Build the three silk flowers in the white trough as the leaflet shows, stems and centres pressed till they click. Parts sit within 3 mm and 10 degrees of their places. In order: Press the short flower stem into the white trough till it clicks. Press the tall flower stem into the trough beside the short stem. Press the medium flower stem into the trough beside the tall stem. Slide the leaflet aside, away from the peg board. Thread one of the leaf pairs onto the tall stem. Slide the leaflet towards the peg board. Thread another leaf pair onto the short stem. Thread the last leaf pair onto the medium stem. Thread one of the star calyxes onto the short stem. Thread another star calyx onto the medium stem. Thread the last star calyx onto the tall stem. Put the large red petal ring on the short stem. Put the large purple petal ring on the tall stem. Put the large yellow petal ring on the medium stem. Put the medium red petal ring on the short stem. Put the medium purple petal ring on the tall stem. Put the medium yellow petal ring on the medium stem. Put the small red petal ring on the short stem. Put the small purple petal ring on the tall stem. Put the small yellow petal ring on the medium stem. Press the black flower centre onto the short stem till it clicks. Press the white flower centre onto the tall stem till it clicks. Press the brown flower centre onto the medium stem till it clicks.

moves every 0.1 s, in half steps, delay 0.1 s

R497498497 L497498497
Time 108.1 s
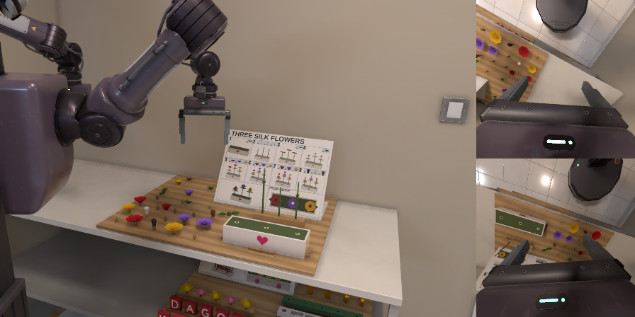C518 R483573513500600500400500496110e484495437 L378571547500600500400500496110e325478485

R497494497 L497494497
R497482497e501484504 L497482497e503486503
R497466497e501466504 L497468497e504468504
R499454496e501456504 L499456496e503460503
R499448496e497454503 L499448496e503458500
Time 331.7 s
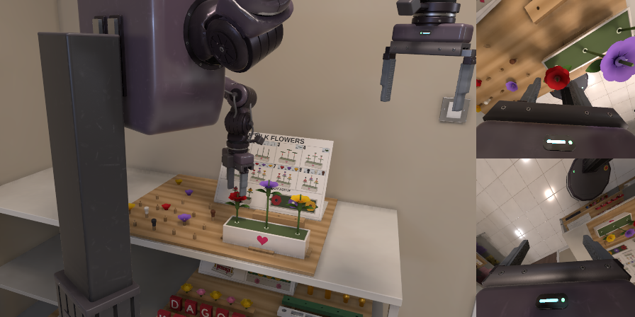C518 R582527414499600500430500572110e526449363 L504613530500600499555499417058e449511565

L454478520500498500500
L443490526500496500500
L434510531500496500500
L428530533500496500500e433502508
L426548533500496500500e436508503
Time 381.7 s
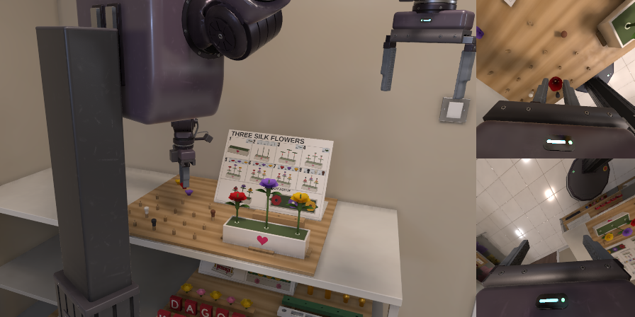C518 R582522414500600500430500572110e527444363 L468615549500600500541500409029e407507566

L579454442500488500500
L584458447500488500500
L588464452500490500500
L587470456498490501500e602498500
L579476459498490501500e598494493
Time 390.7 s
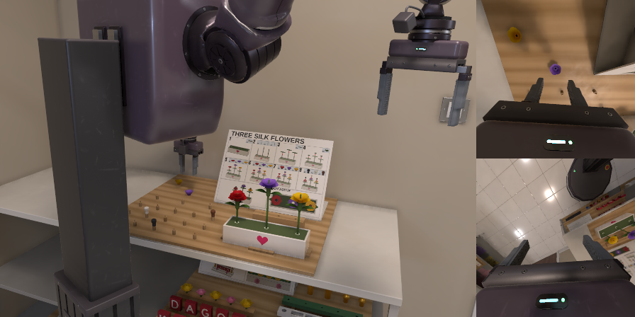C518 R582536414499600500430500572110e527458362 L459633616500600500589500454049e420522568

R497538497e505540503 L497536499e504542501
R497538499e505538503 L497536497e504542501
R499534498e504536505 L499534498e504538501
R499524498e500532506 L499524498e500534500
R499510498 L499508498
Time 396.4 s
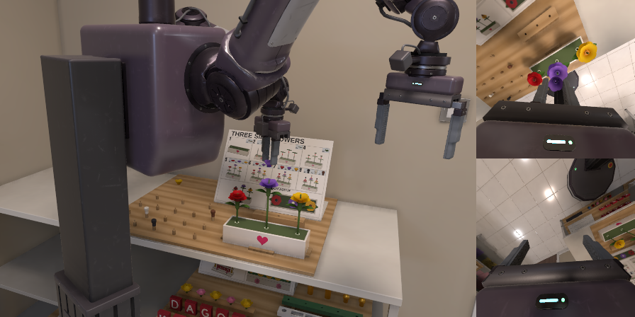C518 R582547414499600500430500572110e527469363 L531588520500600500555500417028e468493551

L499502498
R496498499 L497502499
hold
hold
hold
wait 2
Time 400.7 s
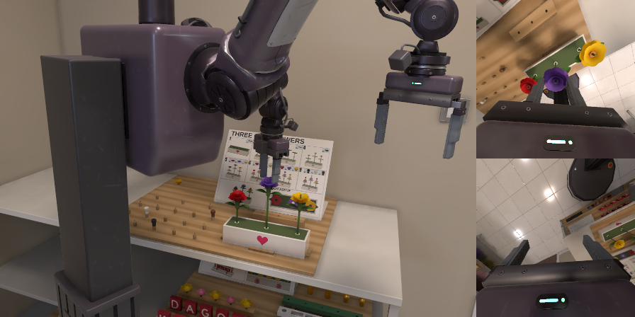C518 R582547414499600500430500572110e526469362 L530601519500600500555500416045e471500552

L496496499
L496492499
L496484501
L497476503500498500504
L492472509499496498500
L488470514499494498500
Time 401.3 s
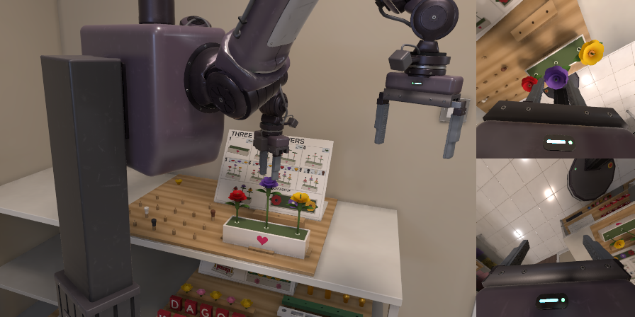C518 R582547414499600500430500572110e526469362 L530597520500600500556500417045e469498553

L477472528502492499500
L469478541502490499500
L460488554501488497500e449490526
L452500567501486497500e442494528
L444510576501486497500
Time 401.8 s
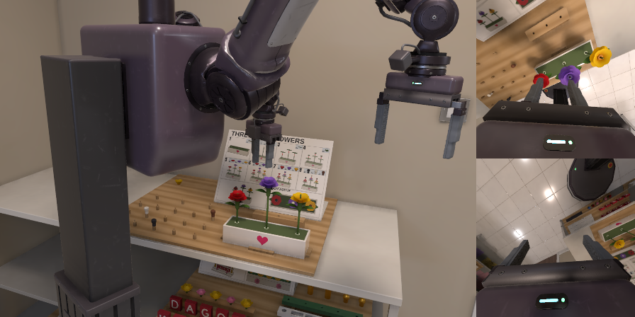C518 R582547414499600500430500572110e527469362 L522592531502600501563500423049e456495559

L441520581502484499500
L440526583502482499500
L441532581504482499500
L441536581504482499500e442516516
L441536581504482499500
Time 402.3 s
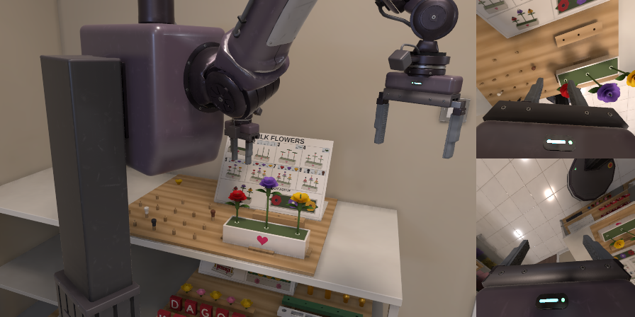C518 R582547414499600500430500572110e527469362 L507599554503600503575500434049e437499566

L443536580504484499500
L443540580504484499500e447542512
L443540580504482499500
L441540581504482499500e449540505
L443538580503482497500e453540502
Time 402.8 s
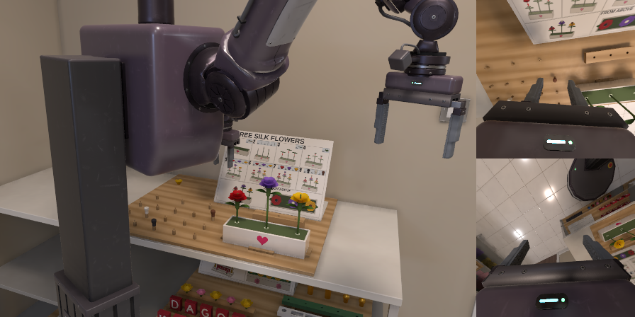C518 R582547414500600500430500572110e527469362 L490611579503600507586501449049e422509569

L443538578504482499500e454540500
L443538578504484499500e466532498
L443538578504484499500
L444538578504482499500
L444538578504482499500
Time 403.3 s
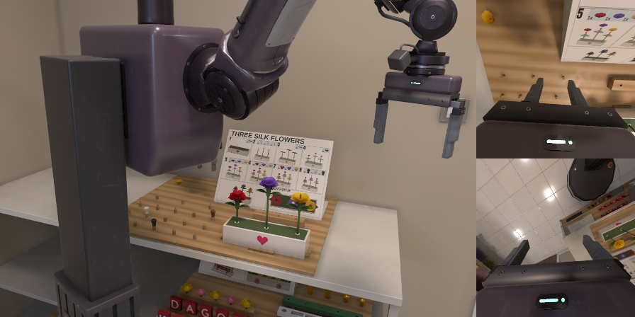C518 R582547414500600500430500572110e527469363 L475622599502599510593501463049e413517568

L443538580506484498500
L443538580506484498500
L443536578504482499500
L444536578503482497500
L446538577503484497500
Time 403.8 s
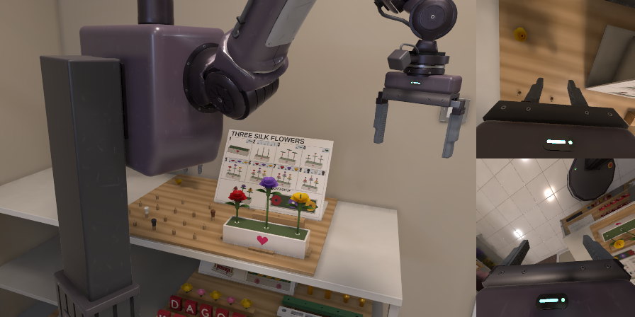C518 R582547414500600500430500572110e526469363 L460633622502599513598501479049e414524569

L448536575504484499500
L454530569504484499500
L459528559504486499500
L465522544504490499500
L475514533504494499500
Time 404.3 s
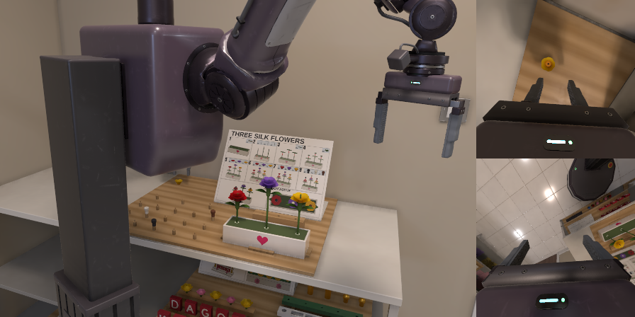C518 R582547414500600500430500572110e526469362 L446643641501599516600500493049e426536568

L485506519503496501500
L492502507
hold
hold
hold
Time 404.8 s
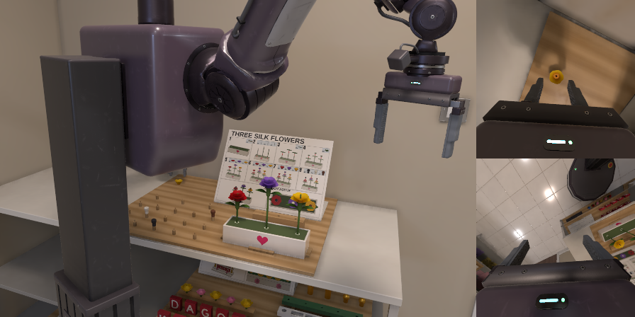C518 R582547414500600500430500572110e526469362 L444645646500599517600500496049e430540567

hold
hold
hold
L500496494
hold
hold
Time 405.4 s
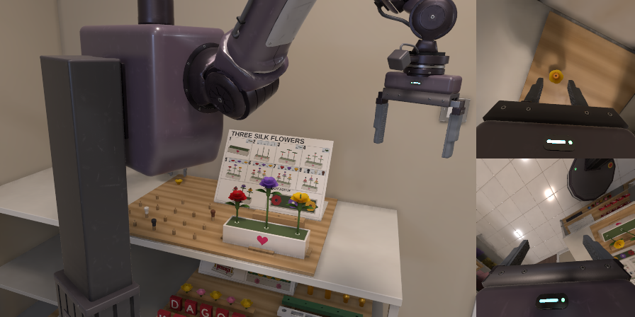C518 R582547414500600500430500572110e526469362 L444644645500599517600500496049e429539567

hold
L500516500500498500494
L501532504501498497500
L504534505
L499526504
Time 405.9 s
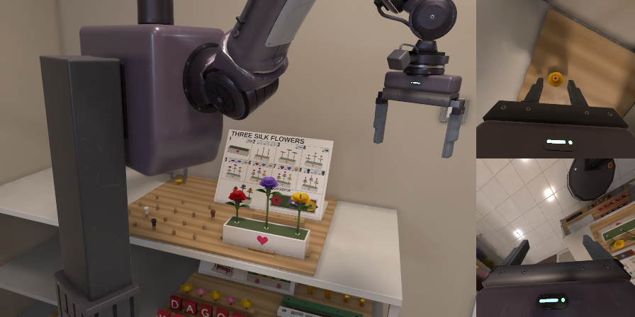C518 R582547414500600500430500572110e526469363 L444651647501599517600499497043e437550563

L502514499
L499502496
hold
L499498496500500500485
hold
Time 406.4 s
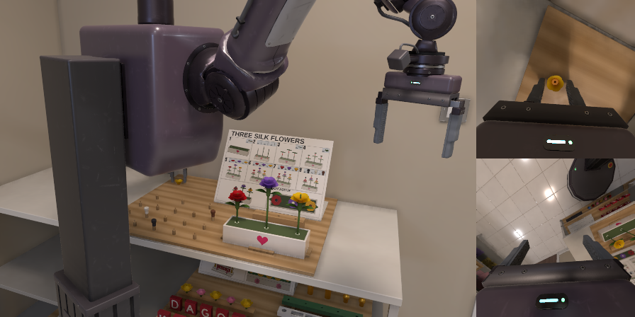C518 R582547414500600500430500572110e526469362 L444652647501599517600499497032e438554561

hold
L498496494500502500496
hold
hold
hold
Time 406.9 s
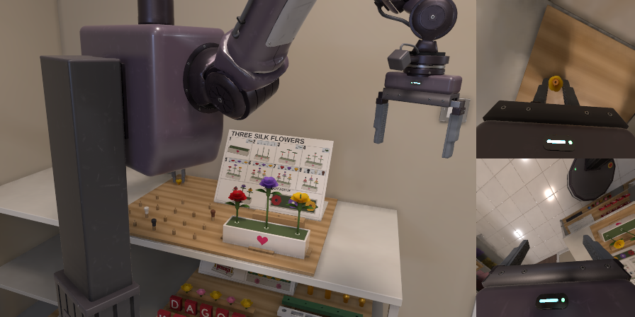C518 R582547414500600500430500572110e526469362 L444652647501599517600500496028e438553561

R499496498 L499494496
R499500498 L499496496
hold
L498498494
hold
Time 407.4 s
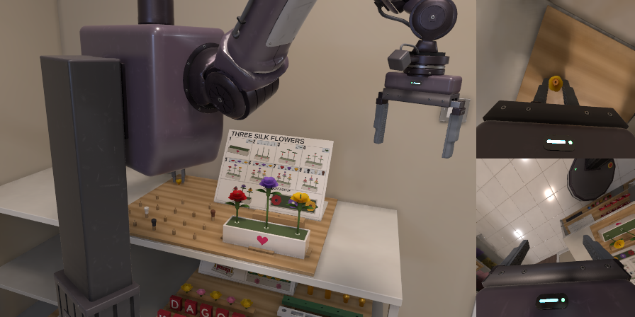C518 R582547414500600500430500572110e527469363 L444652647501599517600500496027e438553561

hold
hold
R497496497 L499494496
R497486497e505486503 L499484496e502488499
R499470496e505468503 L498468494e501472497
R499458496e506456505 L498454494e502458499
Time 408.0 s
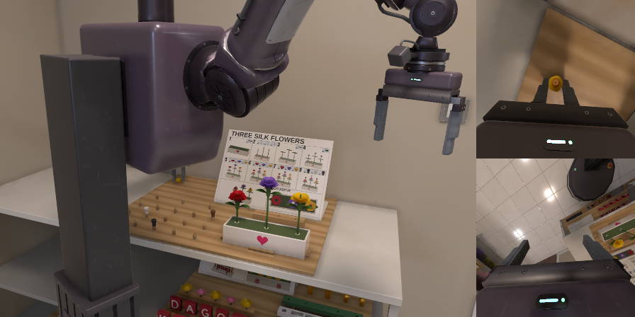C518 R582543414500600500430500572110e526466362 L444649647501599517600500496027e438550561

R499450496e504454505 L500446494e503450503
R499448498e504454507 L498444494e504448505
R499456498e506458505 L498452494e503456501
R499460498e505460503 L498458494e502462499
R499462498e505460503 L498458494e502462499
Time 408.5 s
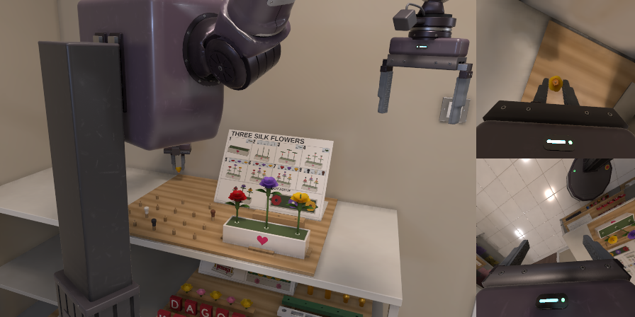C518 R582530414500600500430500572110e526454363 L444636647501599517600500496027e438537562

R499462498e505460503 L499458496e500462500
R497462497e507460502 L499460496e499464498
R497470497e508462500 L498468494e500470494
R499484496e511476501 L498482494e500484494
hold
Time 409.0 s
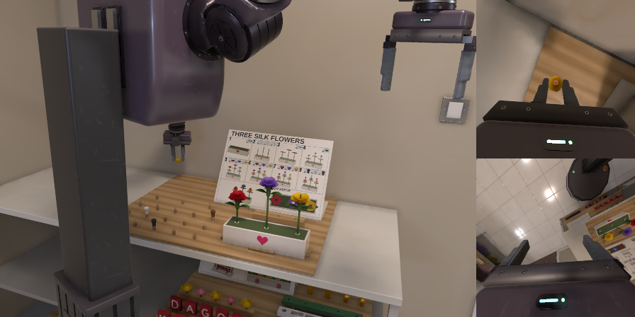C518 R582522414500600500430500572110e527444362 L444628647501599517600500496027e438528561

hold
hold
L499494496
hold
hold
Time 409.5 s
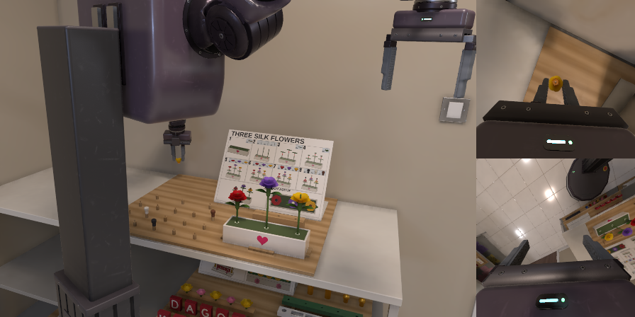C518 R582522414500600500430500572110e526444362 L444628647501599517600500496027e438528561

hold
L500496494500500500503
L503496491500502500500
L509494482502504499500
L514492471500508500500
L521488460498512501500
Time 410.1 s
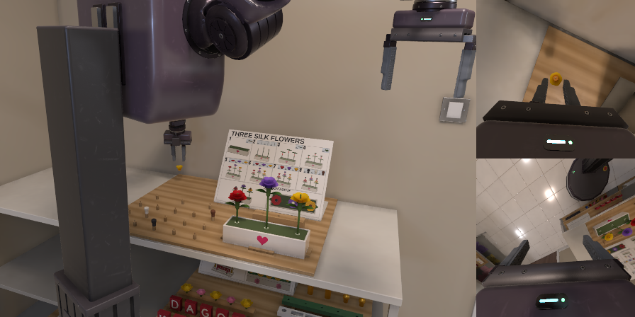C518 R582522414500600500430500572110e526444362 L446627645502598517600499494030e436524563

L528482456498514501500
L535476451500516500500e433468512
L547476435500522500500
R499500498 L558472424500526500500
L566470417499528498500
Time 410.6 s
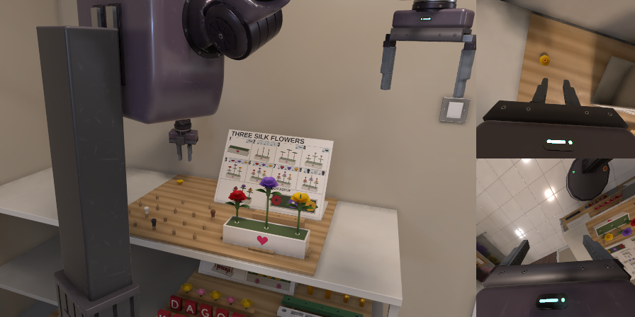C518 R581522414500600500430500572110e527444362 L456622631504599517597500477030e416513567

L566472415499528498500
L566472415500528500500
L564472415500528500500
L562472416498528501500
L561474414498530501500
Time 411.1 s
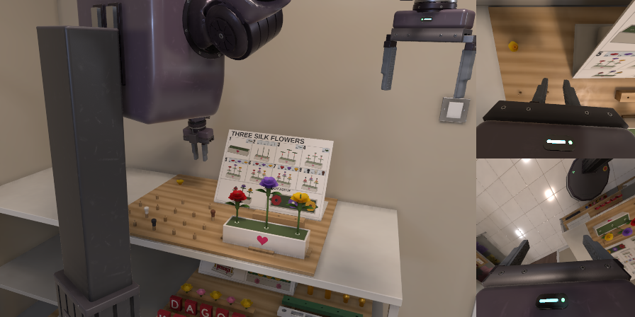C518 R582522414500600500430500572110e527444362 L476614606509598515586500449030e411509567

L564472415500530500500
L564472415500528500500
L564472415497528499500
L563472418500528500500e540494507
L563472418500528500500e546492507
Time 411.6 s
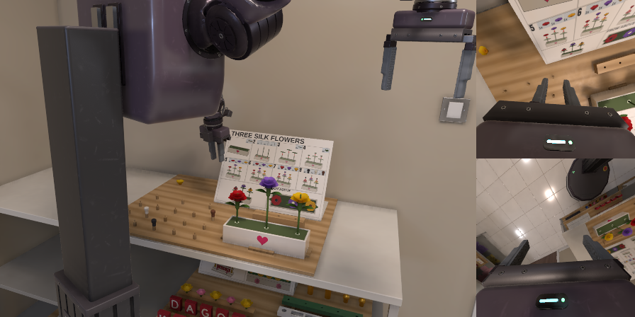C518 R582522414500600500430500572110e527444362 L493607585513598512570500429030e418508568

L562472416500528500500
L561472414500530500500
L562472416500530500500
L563472418500528500500e571488499
L563472418500528500500e574484496
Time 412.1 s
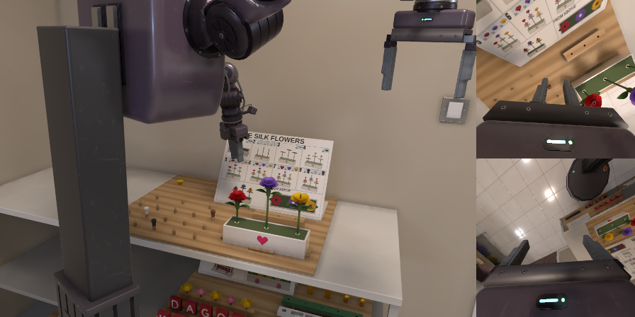C518 R582522414500600500430500572110e527444362 L511599562515598509548501412030e433506569

L562472416500530500500
L561474414498530501500
L560476417498530501500
L560482417500530500500
L562488416499530498500
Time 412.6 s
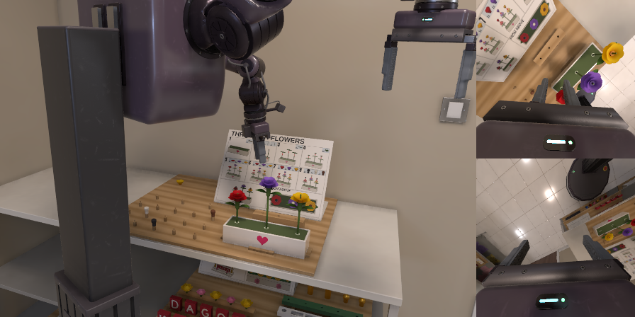C518 R582522414500600500430500572110e527444362 L529593538517599504520500402030e454505564

L561494419499528498500
L558502424500526500500
L552510430500522500500
L540514440499518498500
L530516453499516498500
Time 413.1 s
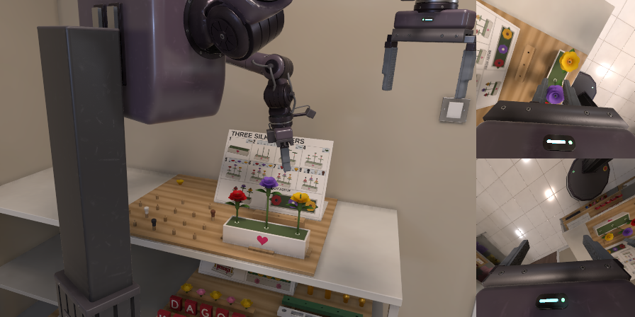C518 R582522414499600500430500572110e527444362 L546593517517599500496500400030e473507553

L520516469499512498500
L511512482500506500500
L504506492
L499504498
hold
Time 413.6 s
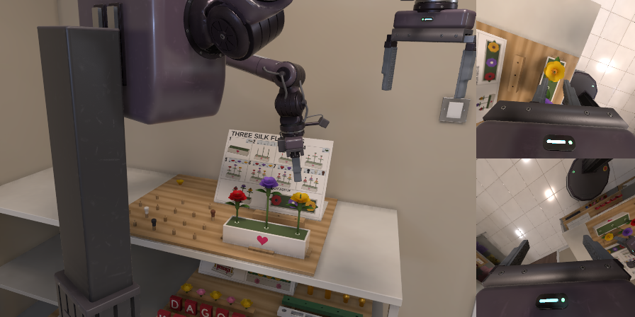C518 R582522414500600500430500572110e526444362 L550597510517599498488500401030e477508548

hold
hold
L497498499
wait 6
L494498502
L495498504
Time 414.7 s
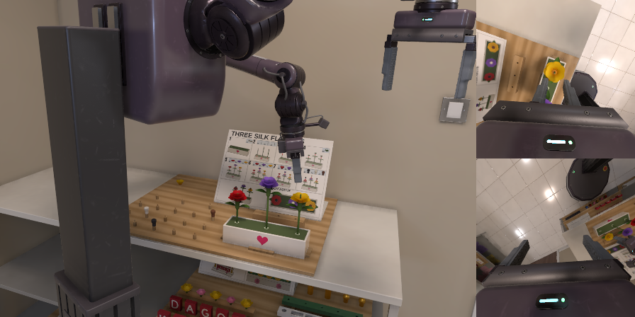C518 R582522414499600500430500572110e526444362 L550597510517598498488500401030e477508549

hold
hold
hold
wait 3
L486498517499498498519
L476496539499494498500
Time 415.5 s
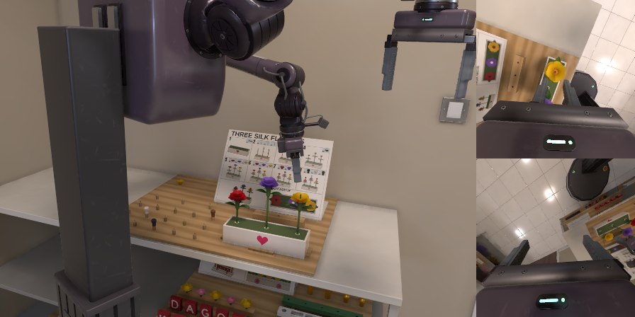C518 R582522414499600500430500572110e526444362 L549597512518598498489500401030e476508550

L463492564500488500500
L453490584500482500500
L449490593500480500500e441484541
L449492593500482500500
L447492594500482500500
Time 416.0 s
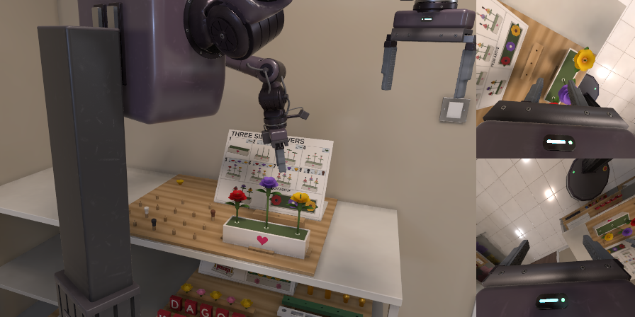C518 R582522414499600500430500572110e527444362 L536595537518598501507500400049e460505561

L447492594500482500500
L447494592500482500500
L442498591500482500500
L439502588500484500500
L437506586500484500500
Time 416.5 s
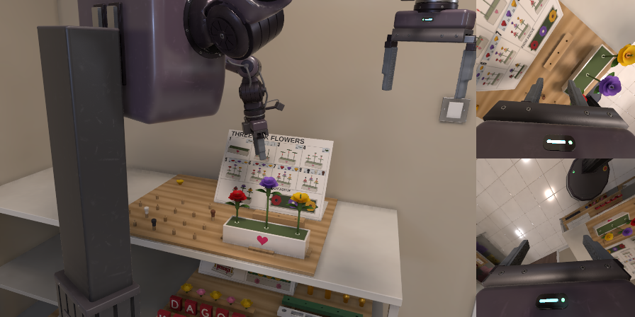C518 R582522414499600500430500572110e527444362 L523594561518598504522500402049e441503568

L432510586500480500500
L432514584500476500500
L430516580500478500500
L427520577500480500500
L427522575500480500500e456496499
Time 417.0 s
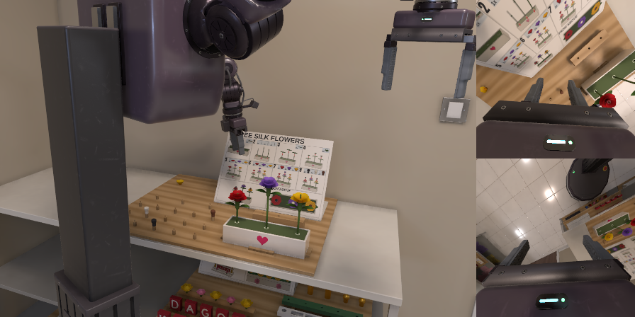C518 R582522414499600500430500572110e527444362 L502600586516598507543499410049e424504569

L426524573502480499500
L426524573502480499500
L426524573500480500500
L427522575500480500500
L426524573500482500500
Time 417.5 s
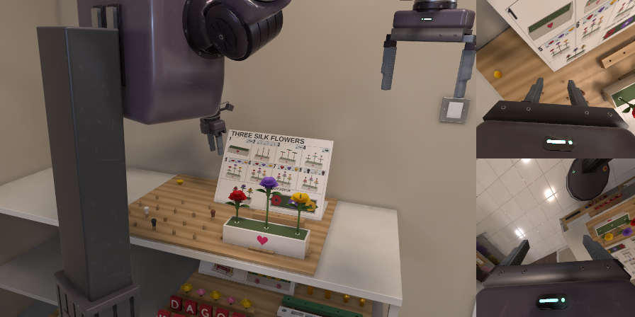C518 R582522414500600500430500572110e526445363 L484606605515598510558500418049e413504568

L426524571500482500500
L428524572500480500500
L426522573501480502500
L426522573503482501500
L428522572502482499500
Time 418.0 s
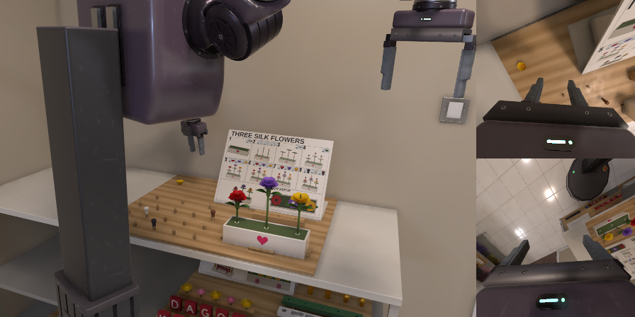C518 R582522414500600500430500572110e527445363 L463613626512598512572500430049e412508567

L429524570500480500500
L433522567500482500500
L440518558502484499500
L455512543502488499500
L471506528503492501500
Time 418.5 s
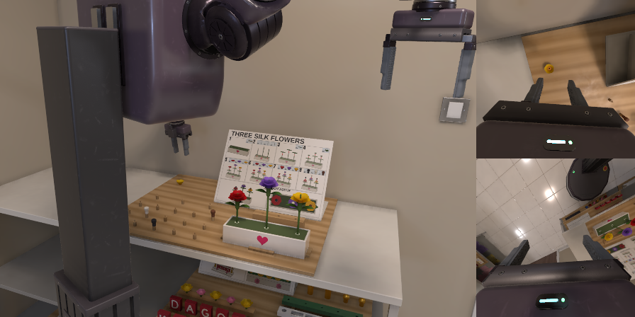C518 R582522414500600500430500572110e527445363 L445620644511598514582499443049e426517567

L486500510
L496496499
hold
L497496497500500500500
L499498496
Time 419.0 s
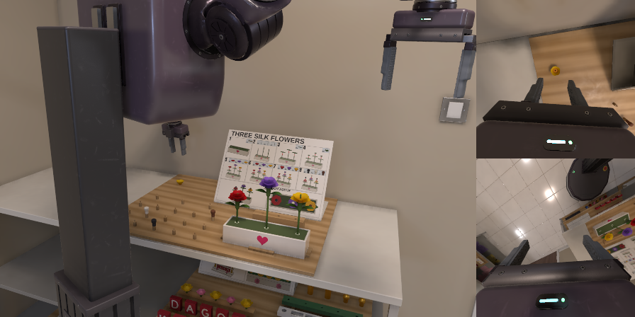C518 R581522414500600500430500572110e526445362 L444619646510598514583500444049e430519566

hold
hold
hold
L500496494
L501496491
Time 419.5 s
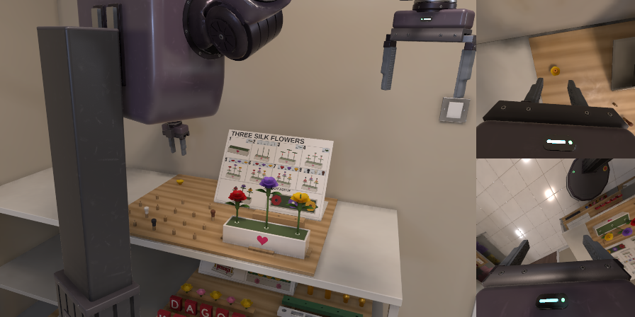C518 R582522414500600500430500572110e526445362 L445620645510598515583500444049e431519566

L500496492
L498496492
L498496494
hold
hold
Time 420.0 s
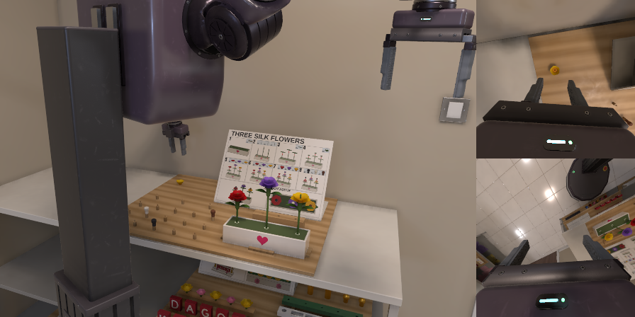C518 R582522414500600500430500572110e526445362 L445619645510598515583500444049e429518566

R499508496e505506503 L500506494e502506499
R499522496e505520503 L500520494e502522499
R499538496e505534503 L499534496e508540498
R499548498e509542501 L499546496e517552495
R499546498e509542501 L499546498e517552495
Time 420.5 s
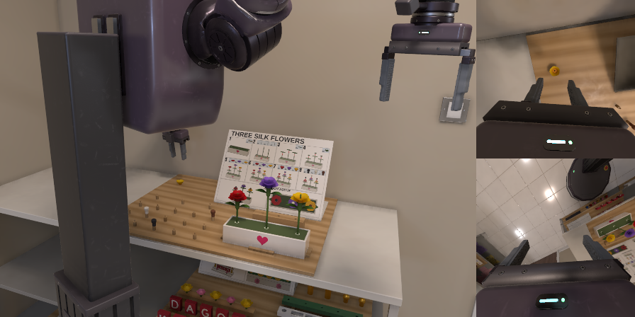C518 R582530414500600500430500572110e527452362 L445627645510598514583500444049e430526566

R499542498e505540503 L499540496e510546497
R499542496e505540503 L499536496e506544498
R497540497e505540503 L499536496e506544498
R497538497e505540503 L499536496e504542499
R499536496e505538503 L499536496e502540499
